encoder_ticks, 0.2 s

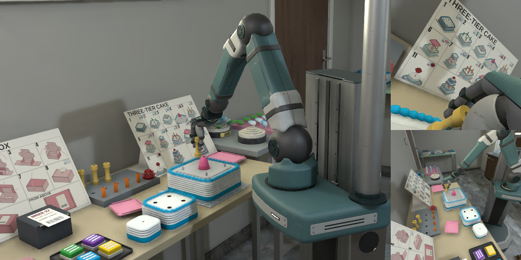R joints 82 23 117 -5 0, 157 -559 913, 2 -14 -99, 14 -98 14, 11, tips 15 32 125, 24 58 125, 7 56 126. Torso joints 570. Base. Camera 622 1074 1413, -26 -93 -25, -96 28 -5
2977,2313,3376,1989,2050,11,15,32,125,24,58,125,7,56,126,570,0,0,2048

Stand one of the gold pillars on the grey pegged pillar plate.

2991,2309,3384,1990,2047,0,15,37,124,23,57,126,7,53,124,570,0,0,2048
